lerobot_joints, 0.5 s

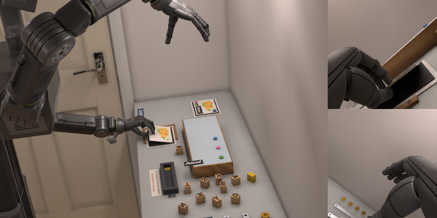R joints 153 34 -127 88 113 -71 43, 532 -177 600, 0 0 -100, 100 0 0, 81, tips 13 -10 103, 18 89 104, 3 90 105, -11 90 102, -24 88 86. L joints -30 14 11 97 -11 13 28, 400 342 27, 70 4 -71, -71 -3 -70, 3, tips 12 -30 104, 20 -44 104, 5 -45 104, -9 -36 47, -18 -35 43. Torso joints 841. Base. Camera 424 -1541 1114, 2 89 -46, 99 -8 -11
{"right_j1.pos": 153.1, "right_j2.pos": 33.8, "right_j3.pos": -126.6, "right_j4.pos": 88.2, "right_j5.pos": 113.5, "right_j6.pos": -71.0, "right_j7.pos": 43.4, "right_grip.pos": 100, "right_thumb_x.pos": 12.5, "right_thumb_y.pos": -10.4, "right_thumb_z.pos": 103.3, "right_index_x.pos": 17.8, "right_index_y.pos": 89.0, "right_index_z.pos": 104.3, "right_middle_x.pos": 3.3, "right_middle_y.pos": 89.6, "right_middle_z.pos": 105.3, "right_ring_x.pos": -10.6, "right_ring_y.pos": 89.9, "right_ring_z.pos": 102.2, "right_little_x.pos": -23.6, "right_little_y.pos": 87.8, "right_little_z.pos": 85.8, "left_j1.pos": -30.0, "left_j2.pos": 14.2, "left_j3.pos": 11.3, "left_j4.pos": 97.2, "left_j5.pos": -11.1, "left_j6.pos": 13.2, "left_j7.pos": 28.2, "left_grip.pos": 3, "left_thumb_x.pos": 12.2, "left_thumb_y.pos": -29.6, "left_thumb_z.pos": 103.6, "left_index_x.pos": 19.5, "left_index_y.pos": -44.4, "left_index_z.pos": 103.9, "left_middle_x.pos": 5.1, "left_middle_y.pos": -45.1, "left_middle_z.pos": 103.7, "left_ring_x.pos": -8.9, "left_ring_y.pos": -36.1, "left_ring_z.pos": 46.7, "left_little_x.pos": -18.3, "left_little_y.pos": -35.2, "left_little_z.pos": 42.9, "t1.pos": 840.6, "forward.pos": 0.0, "left.pos": 0.0, "turn_left.pos": 0.0}

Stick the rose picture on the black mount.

{"right_j1.pos": 153.1, "right_j2.pos": 33.8, "right_j3.pos": -126.6, "right_j4.pos": 88.2, "right_j5.pos": 113.5, "right_j6.pos": -71.0, "right_j7.pos": 43.4, "right_grip.pos": 100, "right_thumb_x.pos": 12.5, "right_thumb_y.pos": -10.3, "right_thumb_z.pos": 103.3, "right_index_x.pos": 17.8, "right_index_y.pos": 89.0, "right_index_z.pos": 104.3, "right_middle_x.pos": 3.3, "right_middle_y.pos": 89.6, "right_middle_z.pos": 105.3, "right_ring_x.pos": -10.6, "right_ring_y.pos": 89.9, "right_ring_z.pos": 102.2, "right_little_x.pos": -23.6, "right_little_y.pos": 87.8, "right_little_z.pos": 85.8, "left_j1.pos": -29.7, "left_j2.pos": 27.1, "left_j3.pos": 3.9, "left_j4.pos": 105.5, "left_j5.pos": -5.9, "left_j6.pos": -11.6, "left_j7.pos": 34.0, "left_grip.pos": 25, "left_thumb_x.pos": 13.1, "left_thumb_y.pos": -23.7, "left_thumb_z.pos": 103.8, "left_index_x.pos": 20.5, "left_index_y.pos": -54.9, "left_index_z.pos": 105.0, "left_middle_x.pos": 5.1, "left_middle_y.pos": -54.7, "left_middle_z.pos": 104.6, "left_ring_x.pos": -8.9, "left_ring_y.pos": -35.1, "left_ring_z.pos": 49.7, "left_little_x.pos": -18.3, "left_little_y.pos": -33.2, "left_little_z.pos": 44.9, "t1.pos": 840.6, "forward.pos": 0.0, "left.pos": 0.0, "turn_left.pos": 0.0}
